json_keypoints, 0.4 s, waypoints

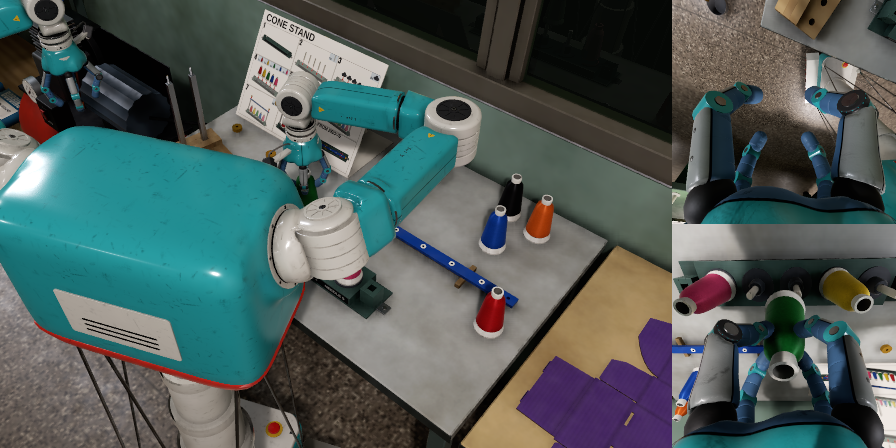R 365 -109 213, -1 -1 -100, 94 35 -1, 33, tips 0 -22 122, 21 0 122, 0 25 122, -24 0 122. L 360 394 325, 1 0 -100, 66 -75 0, 58, tips 0 35 123, 35 0 123, 0 -36 123, -36 0 123. Base. Camera -545 -482 1116, 65 22 -72, 31 -95 -1
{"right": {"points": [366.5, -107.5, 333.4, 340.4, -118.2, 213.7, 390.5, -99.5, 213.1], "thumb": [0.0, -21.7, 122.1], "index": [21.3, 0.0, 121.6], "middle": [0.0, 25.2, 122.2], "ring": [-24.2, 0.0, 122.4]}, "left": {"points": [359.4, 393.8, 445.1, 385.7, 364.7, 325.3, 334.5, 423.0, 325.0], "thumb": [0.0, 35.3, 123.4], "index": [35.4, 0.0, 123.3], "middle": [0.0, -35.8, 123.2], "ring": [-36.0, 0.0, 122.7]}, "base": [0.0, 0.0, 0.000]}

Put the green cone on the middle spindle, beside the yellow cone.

{"right": {"points": [360.3, -81.0, 326.4, 341.3, -88.8, 206.6, 377.3, -75.0, 206.2], "thumb": [0.0, 6.9, 103.5], "index": [-14.7, 1.0, 95.6], "middle": [-1.0, -14.8, 93.1], "ring": [16.9, 0.0, 91.5]}, "left": {"points": [359.4, 393.6, 444.8, 385.8, 364.4, 325.0, 334.4, 422.9, 324.7], "thumb": [0.0, 36.1, 123.3], "index": [35.9, 0.0, 123.3], "middle": [0.0, -35.9, 123.2], "ring": [-36.1, 0.0, 122.6]}, "base": [1.2, 0.0, 0.000]}
